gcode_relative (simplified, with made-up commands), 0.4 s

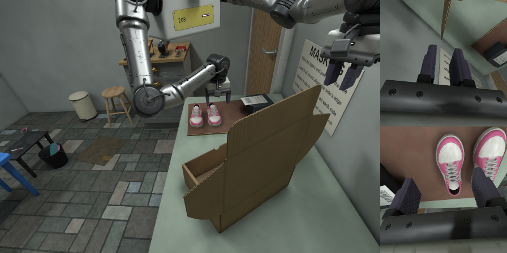R 243 -14 143, -4 3 -100, -54 -84 0, 82. L 664 -22 365, 0 0 -100, -99 10 0, 24. Base. Camera 796 -522 564, -68 42 -60, 58 81 -9

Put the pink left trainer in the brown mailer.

T1 G91 G1 X-66.7 Y40.7 Z0.6 A0.4 B0.6 C-5.4 S82.0
